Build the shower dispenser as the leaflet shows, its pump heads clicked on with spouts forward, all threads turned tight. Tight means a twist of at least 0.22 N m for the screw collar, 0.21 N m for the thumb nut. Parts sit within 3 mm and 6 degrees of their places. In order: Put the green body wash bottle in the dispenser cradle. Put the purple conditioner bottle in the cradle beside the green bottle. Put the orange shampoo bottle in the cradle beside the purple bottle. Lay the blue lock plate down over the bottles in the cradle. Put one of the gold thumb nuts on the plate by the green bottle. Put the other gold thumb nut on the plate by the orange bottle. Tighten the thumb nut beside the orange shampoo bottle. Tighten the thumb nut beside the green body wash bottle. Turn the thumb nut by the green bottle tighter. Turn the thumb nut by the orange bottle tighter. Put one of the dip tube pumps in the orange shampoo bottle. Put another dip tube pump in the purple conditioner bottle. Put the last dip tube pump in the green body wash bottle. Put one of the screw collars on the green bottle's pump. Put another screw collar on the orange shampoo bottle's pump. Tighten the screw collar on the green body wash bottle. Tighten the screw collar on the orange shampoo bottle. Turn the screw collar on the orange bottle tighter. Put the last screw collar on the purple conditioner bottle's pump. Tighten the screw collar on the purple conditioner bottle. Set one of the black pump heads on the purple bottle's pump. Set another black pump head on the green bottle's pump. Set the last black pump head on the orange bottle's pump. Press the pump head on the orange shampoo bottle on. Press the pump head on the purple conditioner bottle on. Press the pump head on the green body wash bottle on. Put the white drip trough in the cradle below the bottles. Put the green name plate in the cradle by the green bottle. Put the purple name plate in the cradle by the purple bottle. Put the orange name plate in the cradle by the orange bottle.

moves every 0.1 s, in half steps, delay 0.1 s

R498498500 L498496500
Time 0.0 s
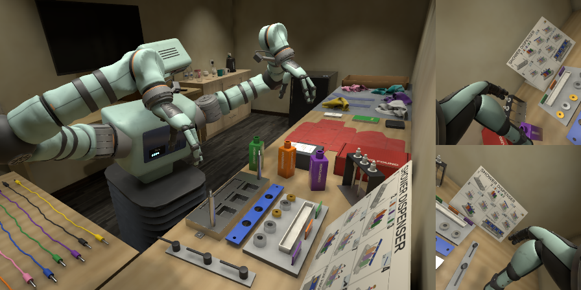C523 R478558376500600500569500427081t513490603i518589604m503590605e398538361 L557548447500600500431500573081t513510603i518411604m503410605e555544525

hold
R498496502i501500500
Rm501500500 L496498503
Ri502500500m502500500
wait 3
L498496500
hold
R496490503e496492503 L496490503e498492500
R494476503e488470510 L495476505e492472510
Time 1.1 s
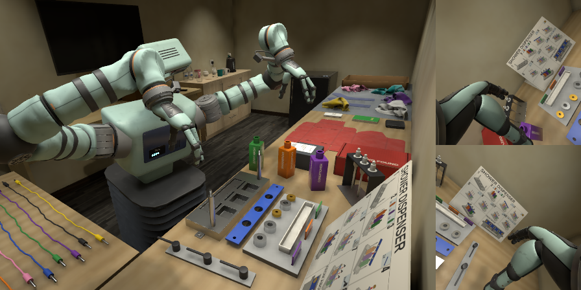C523 R478558376500600500569500427081t513490603i520589604m505590605e398538361 L557548447500600500431500573081t513510603i518411604m503410605e555544525

R493462505498500498500e483450517 L493460505498500498500e486452515
R493450505e483440519 L493448505e484442511
R494442503e489440518 L495442505e485442505
R498450500e493448516 L498450500e488448502
R500462500e494456511 L500462498e490456502
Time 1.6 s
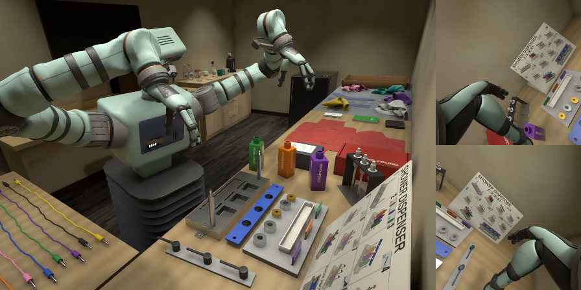C523 R477546377501600499569499428081t513490603i520589604m505590605e394524366 L556536448500600499431501573081t513510603i518411604m503410605e551531528

R502466498e496460511 L500466498e492460501
R500466500e496462509 L500466500e492462501
R498464502e496462509 L498462500e492460501
R498462500e496460509 L498462500e492460501
R498464500e498460509 L498464500e494460501
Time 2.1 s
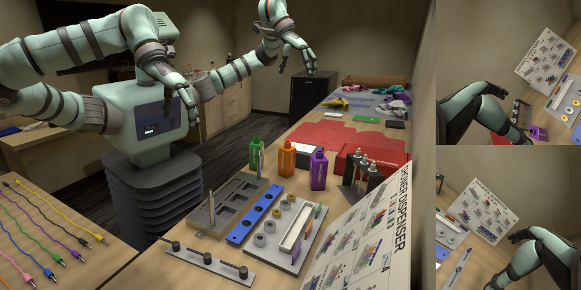C523 R477536377500600499569499428081t513490603i520589604m505590605e392511369 L556526447500600499431501573081t513510603i518411604m503410605e548519530

R500470498e498460509 L500468498e494458501
R500478498502500500500e497464507 L500478498e494464503
R500492498e500482502 L502492498502500500500e496482501
hold
R500498500500500500500 L500500500
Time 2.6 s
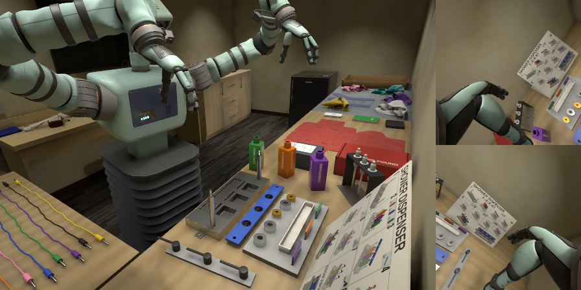C523 R477530377500600500569500427081t513490603i520589604m505590605e391502372 L557520447500600500431500573081t513510603i518411604m503410605e546509531

hold
L496494503
hold
B498505499
R496496501 B494515498
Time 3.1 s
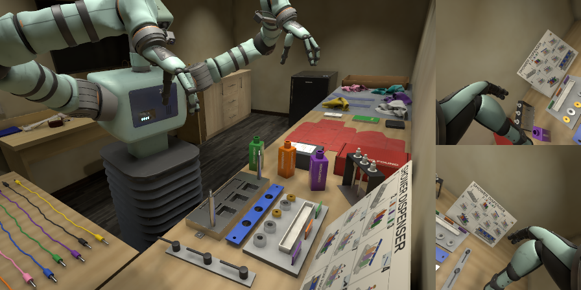C523 R478530376500600500569500427081t513490603i520589604m505590605e391502372 L557520447500600500431500573081t513510603i518411604m503410605e547509531

B490526497
B487536496
B484545496
B481552495
B479556494
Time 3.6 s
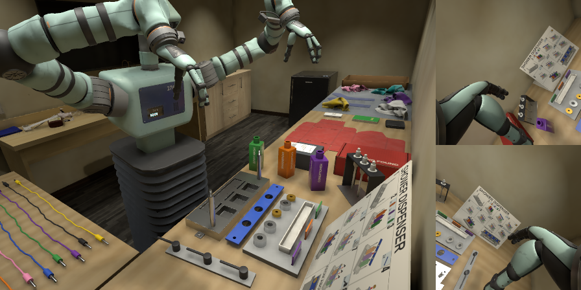C523 R484530390500600500568500427081t513490603i520589604m505590605e398501387 L564520460500600500432500573081t513510603i518411604m503410605e554509545

B478559493
B479559493
B480557494
B481552494
B483546495
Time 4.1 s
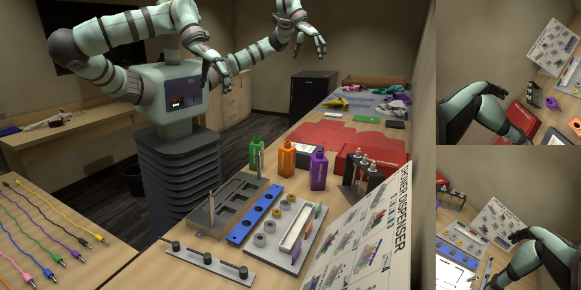C523 R497530420500600500566500425081t513490603i520589604m505590605e410502418 L579520488500600500434500575081t513510603i518411604m503410605e571509572

L493494495500500500500 B486539496
B489529497
B493518498
hold
hold
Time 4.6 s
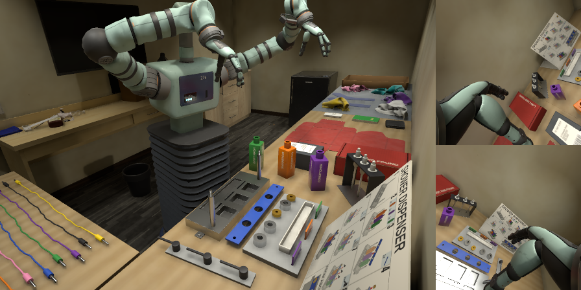C523 R505530438500600500565500424081t513490603i520589604m505590605e418502437 L588520504500600500435500576081t513510603i518411604m503410605e581509587

hold
hold
hold
hold
hold
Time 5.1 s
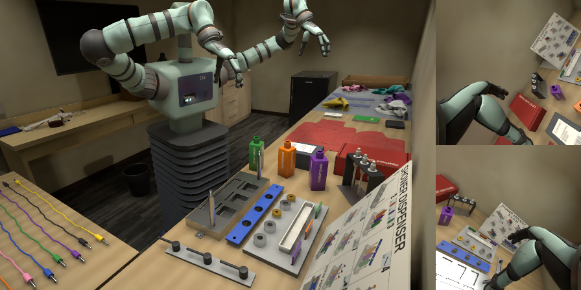C523 R505530436500600500565500424081t513490603i520589604m505590605e418502437 L587520503500600500435500576081t513510603i518411604m503410605e581509588

hold
hold
R502510512500498500500t500502501i500495501m500497500
R512524530500494500500t500504501i500494501m500495500
R521540549500492500500t500505501m500495500
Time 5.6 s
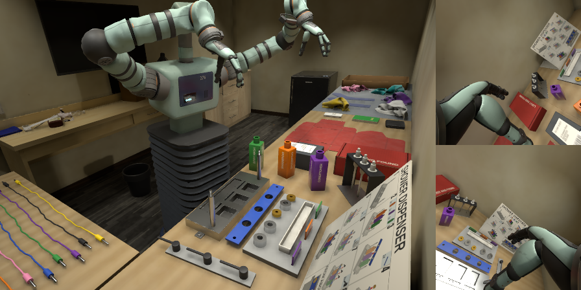C523 R505531438500600500565500424081t513490603i520588605m505589605e419502437 L588520503500600500435500576081t513510603i518411604m503410605e581509588

R530552564500490500500t500503501i500499500m500499500
R533556567500490500500t500514503i500494501m500494501
R531558567500488500500t500500501i500499500m500498500
R531560567502488498500t500506501i500497501m500496500
R531560567502488498500t501519501i499490501m500490500
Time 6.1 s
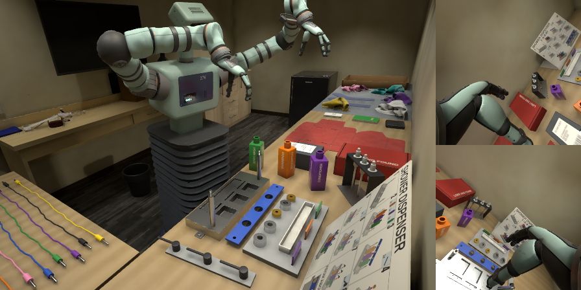C523 R514546454500600500572500431068t513500606i520580606m505582606e430504436 L588520503500600500435500576081t513510603i518411604m503410605e581509588

R531560567500488500500t500499500i500499500m500499500
R531558569500488500500t500493498i500504499m500503500
R531558569502488500500
R531558567502488500500
R531558565500488500500
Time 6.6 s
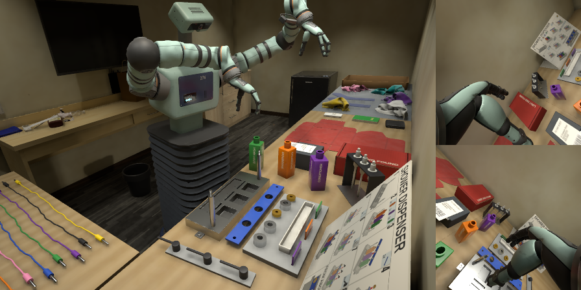C523 R523563473500600500580500440070t513499605i520581606m505581606e449510438 L588520503500600500435500576081t513510603i518411604m503410605e581509588

R531558565500488498500
R529560566502490498500e568550526
R525560558502490498500
R518558539
R508554519500496500500
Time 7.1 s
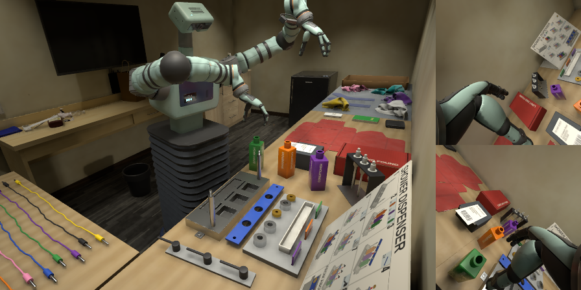C523 R533581491500600500586500448074t513496604i520582605m505582606e468521445 L588520503500600500435500576081t513510603i518411604m503410605e581509588

R499548506
R496536501
R496518501
hold
hold
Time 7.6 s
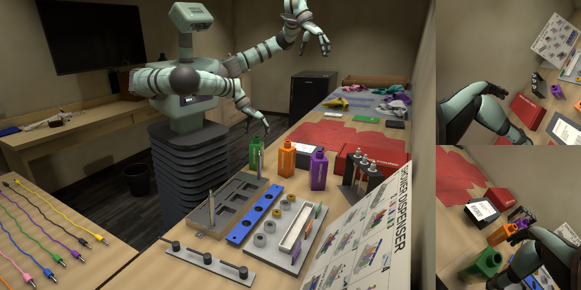C523 R534593493500600500587500450074t513496604i520582605m505582606e472529446 L588520503500600500435500576081t513510603i518411604m503410605e581509588

hold
hold
hold
R496496499
R496494499
hold
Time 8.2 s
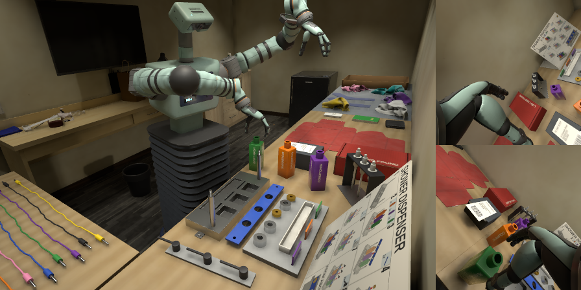C523 R534593493500600500587500450074t513496604i520582605m505582606e472529446 L588520503500600500435500576081t513510603i518411604m503410605e581509588

R496496501
hold
hold
R498520502t500506500i500496500m500496500
R500540502500500498500
R502544500i500496500m500496500
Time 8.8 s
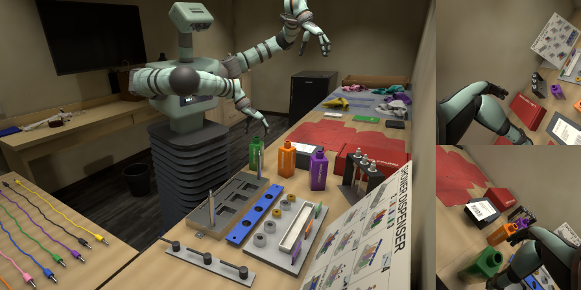C523 R534595494500600500587500450072t513497604i520581606m505582606e472530446 L588520503500600500435500576081t513510603i518411604m503410605e581509588

R500542500t500505500i500496500m500496500
R498530502t500505500i500496500m500495500
R496518501t500505500i500496500
Rt500505500i500496500m500495500
Rt500505500i500496500m500495500
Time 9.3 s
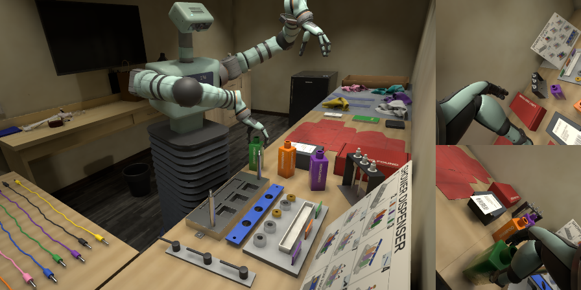C523 R534605494500600500587500450056t513506604i520574605m505575606e473538446 L588520503500600500435500576081t513510603i518411604m503410605e581509588

R498498500t500505500i500496500m500495500
Rt500504500i500496500m500495500
Rt500499500i500495500m500498500
Rt500501500i501500500
Rt500509500i500498500m500496499
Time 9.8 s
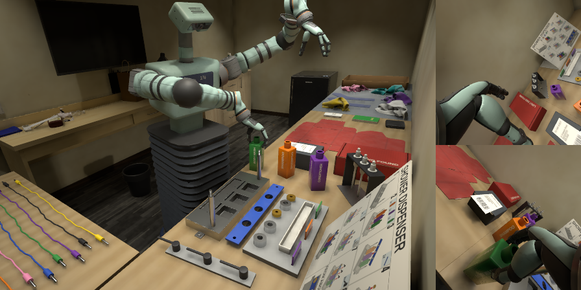C523 R534605494500600500587500450048t513509605i520569606m505569606e473539446 L588520503500600500435500576081t513510603i518411604m503410605e581509588

R496496501t501518498i500495499m500493498
R496492501t501523496i499491499m500490497
R498484500t501521496i499490499
R498468500t501521496i499489499m500488498
R498448498
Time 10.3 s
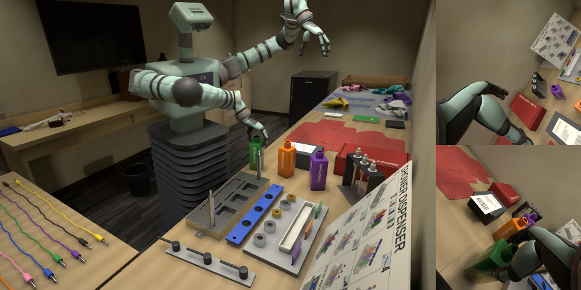C523 R534604494500600500587500450045t513512605i520569605m505569605e473538446 L588520503500600500435500576081t513510603i518411604m503410605e581509588

R495424495
R492406489
R485402474500502500500
R478406459
R471420440500502500500
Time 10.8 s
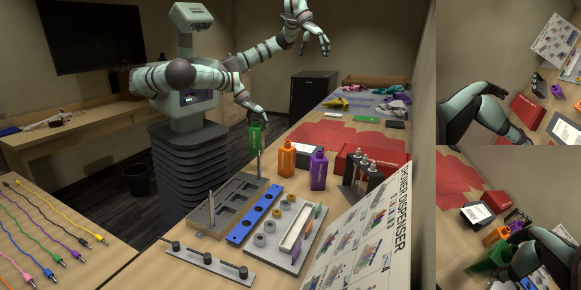C523 R533583491501600500586499449045t513512605i520569605m505569605e468523444 L588520504500600500435500576081t513510603i518411604m503410605e581509588

R466438425
R461458414500504500500
R458474408
R456488407
R456494405498504500500
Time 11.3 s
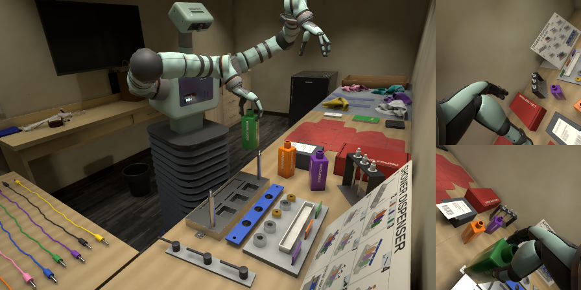C523 R524569469501600501585499448045t513512605i520569605m505569605e445516434 L588520503500600500435500576081t513510603i518411604m503410605e581509588

R456496405
R456498405500504500500
R456498405
R458498406500504500500
R458498408
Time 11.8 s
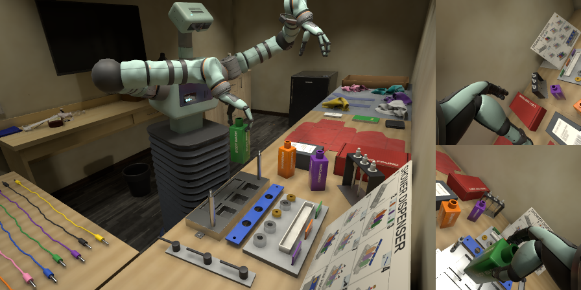C523 R512568442501600501584500445045t513512605i520569605m505569605e421521429 L588520503500600500435500576081t513510603i518411604m503410605e581509588

R459504410498504500500
R463516420
R469530431
R476544450498502500500
R484554466
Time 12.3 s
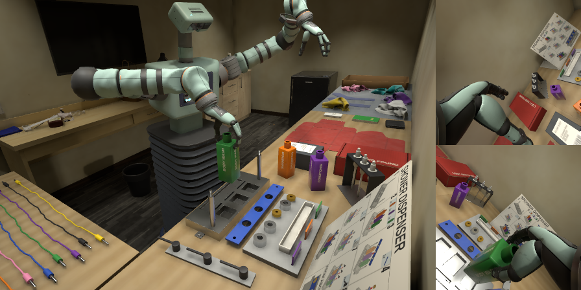C523 R502573419501600500582500443045t513512605i520569605m505569605e407526430 L587520503500600500435500576081t513510603i518411604m503410605e581509588

R490556479
R495554493
R496548499
R498538502
R498520502
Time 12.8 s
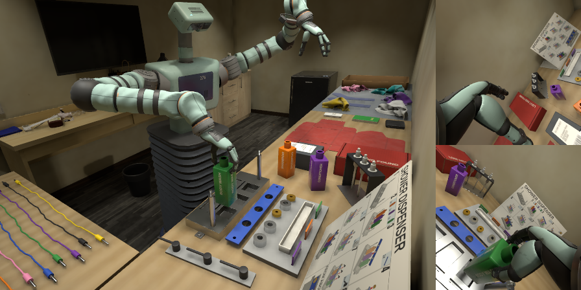C523 R499588413501600500582499443045t513512605i520569605m505569605e406533430 L588520503500600500435500576081t513510603i518411604m503410605e581509588

R498504502
hold
hold
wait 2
R501496504
hold
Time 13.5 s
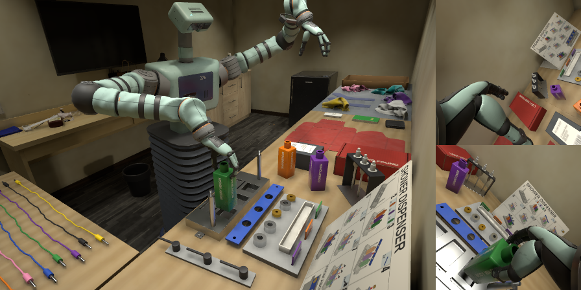C523 R499591413501600500582499443045t513512605i520569605m505569605e406535429 L588520503500600500435500576081t513510603i518411604m503410605e581509588

hold
hold
R496508503
R494520503500500502500
R494522503
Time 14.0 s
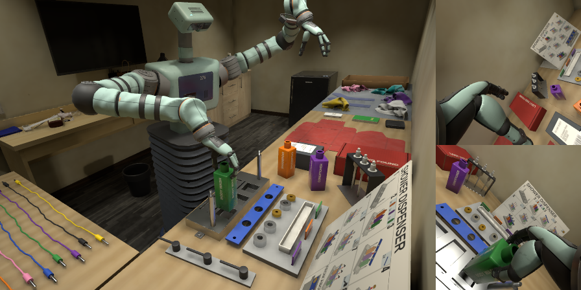C523 R499593414500600500582500442045t513512605i520569605m505569605e406536429 L588520503500600500435500576081t513510603i518411604m503410605e581509588

R496520503
R498520502
R500518500
R498518502
R498520502
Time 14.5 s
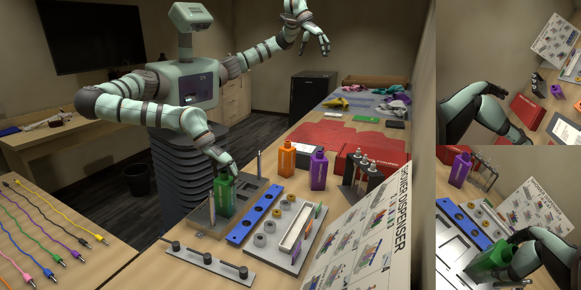C523 R499599413500600500582500442045t513512605i520569605m505569605e407538429 L588520503500600500435500576081t513510603i518411604m503410605e581509588

R498516502
R498510502
R498504502
hold
hold
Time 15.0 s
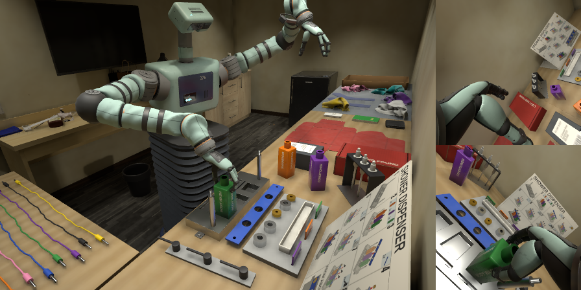C523 R499603414500600500582500443045t513512605i520569605m505569605e407541429 L588520503500600500435500576081t513510603i518411604m503410605e581509588

hold
Li501500500
Lm501500500
Li502500500m502500500
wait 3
Rt502521496
hold
Rt501511499i500495500m500494499 L497504496500502500500t500496501i500506501m500505500
Rt499500500i500499500m500499500 L497520484500508500500
Rt500499500i500501500m500501500 L496538466500516500500t500496501m500505500
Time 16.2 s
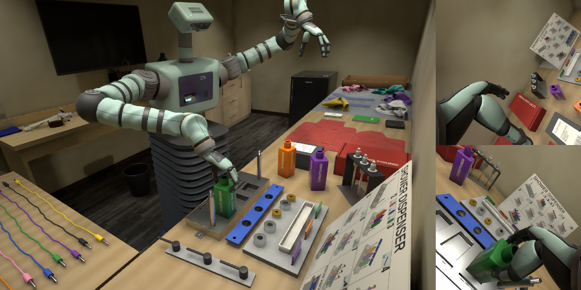C523 R499603414500600500582500443046t513511605i520569605m505569605e407541429 L587521502500600500436500577081t513509604i520415605m505413605e581509587

Rt500499500i500502500m500502500 L495554452500522500500t500494501i500502500m500501500
R498490500t500499500i500502500m500502500 L494566444500524500500t500484502i500506501m500506500
R498472500t500498500i500503500m500503500 L493570440498526500500t500496501i500502500m500502500
R498448500t500491500i500508500m500508500 L493570440498526500500t500503499i500499500
R498426500t500491500 L493570442500526498500
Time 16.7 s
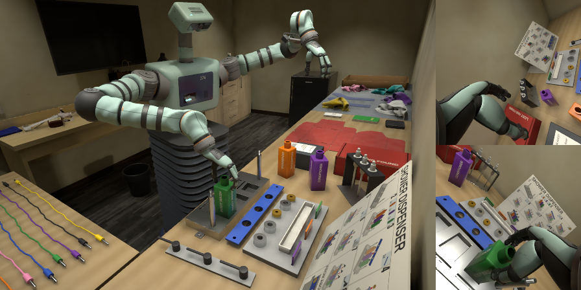C523 R499599413500600500582500442052t513508605i520572605m506572606e407539429 L586539487500600500455499589066t513498606i520420606m505419605e585518579

R490418488500502500500i500505500 L495570442500526498500
R478420468500508500500 L493572440498528500500
R469428453500512500500 L493572438498528500500
R465432445500512500500 L495572440500526500500
R465436443500514500500 L495572440500526500500
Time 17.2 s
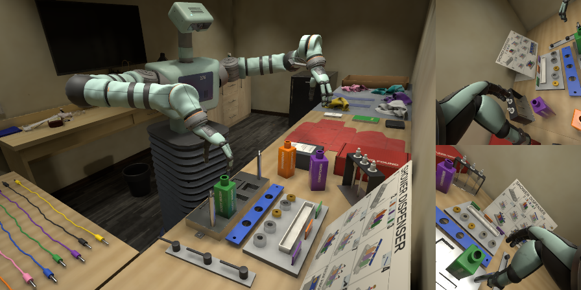C523 R493577403500600500577500437067t513500605i520579605m506579606e401528431 L585562468500600501482499598074t513504604i520418606m505418605e586535563

R466440447500514500500 L493570440498526498500
R470448457500512500500 L493570442498526498500
R478460468500508500500 L496570446498524500500
R486474482500504500500 L497566460498518500500
R495488495 L498560478500510498500
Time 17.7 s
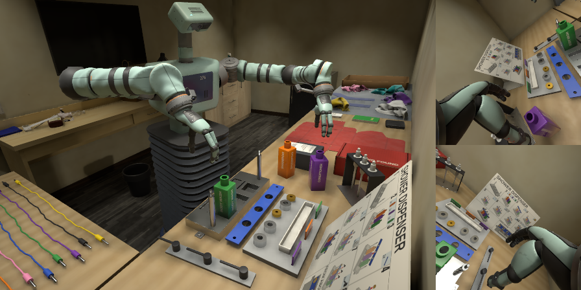C523 R486566393500600501571500430067t513500605i520579605m506579606e399524433 L584580454499600501503499600074t513504604i520418606m505418605e581546550

L499552492500506498500
L498542500
L499526504
L501508504
L500500502
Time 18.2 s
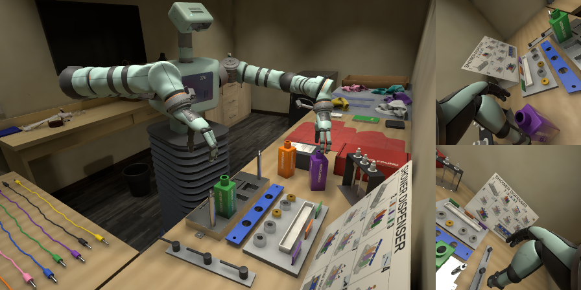C523 R486565392500600501571500430067t513500605i520579605m506579606e398524433 L583592452500600500507499600074t513504604i520418606m505418605e579554547

hold
hold
hold
L499496504
L499494506
L499494506
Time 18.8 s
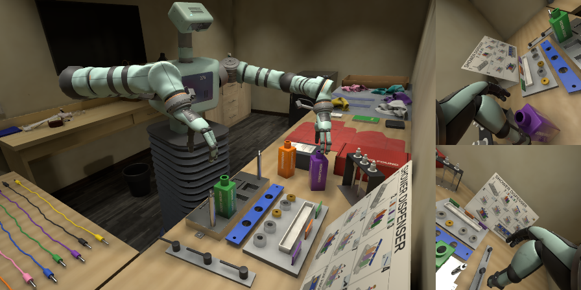C523 R486565392500600501571500430067t513500605i520579605m506579606e398524433 L583592452500600500507500600074t513504604i520418606m505418605e579554547

L499494504
hold
hold
L501520504t500498500m500501500
L503542506498500500500t500494500i500504500m500505500
L503548506
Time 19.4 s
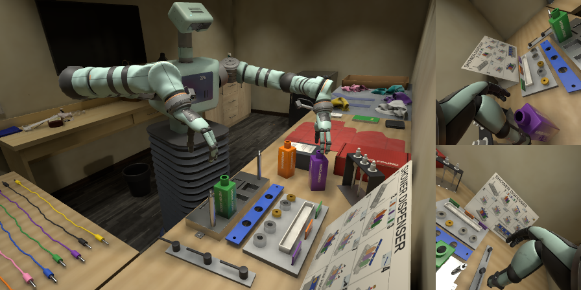C523 R486565392500600501571500430067t513500605i520579605m506579606e398524433 L583594452500600501507499600074t513504604i520418606m505418605e579555548

L501542504t500494500i500504500m500505500
L499530504t500494500i500504500m500505500
L499518504t500494500i500504500m500505500
L498506502t500494500i500504500m500505500
Lt500495500i500504500m500505500
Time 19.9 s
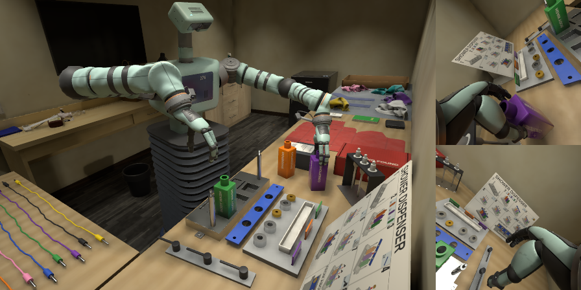C523 R486565392500600501571500430067t513500605i520579605m506579606e398524433 L584604452500600500507500600057t513495604i520424606m505426605e578561548

Lt500495500i500504500m500505500
Lt500495500i500504500m500505500
Lt500501500i500504500m500501500
Lt500501500i500504500
Li500504500m500499500
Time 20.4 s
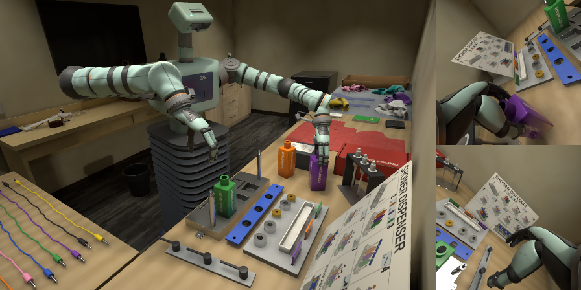C523 R486565392500600501571500430067t513500605i520579605m506579606e398524433 L584605452500600500507500600048t513491604i520430606m505430605e578561548

Lt500494500i500501500m500502500
L501492504t500486499i500504500m500506499
L501486504t501478497i499507499m500510498
L498470502t501479497i499509499m500510498
L494454501t501479496i499511498m500512497
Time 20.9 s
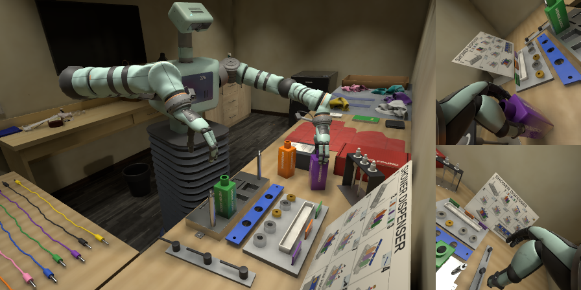C523 R486565392500600501571500430067t513500605i520579605m506579606e398524433 L584603452500600500507500600045t513489605i520431606m505431605e578559548

L475444497500506500500
L451442489500512500500
L429456479500514502500
L412474474500518502500
L408482475500520500500
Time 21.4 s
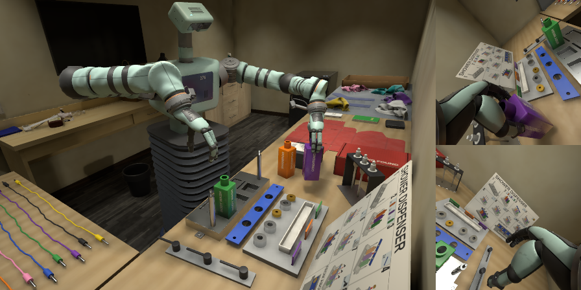C523 R486565392500600501571500430067t513500605i520579605m506579606e398524433 L574591449500600500514500599045t513489605i520432605m505432605e578554545

L407484473498520500500
L406484475500520500500
L406482475500520500500
L408482475498520500500
L408482475498520500500
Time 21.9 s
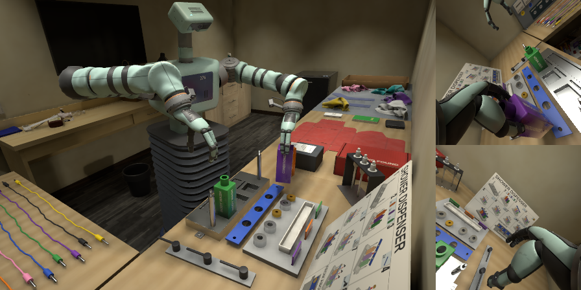C523 R486565392500600501571500430067t513500605i520579605m506579606e398524433 L548587441500600500533500594045t513489605i520432605m505432605e571553534

L408484475500518500500
L408484475500518502500
L408482475500520502500
L412486476498520500500
L427504481498516500500
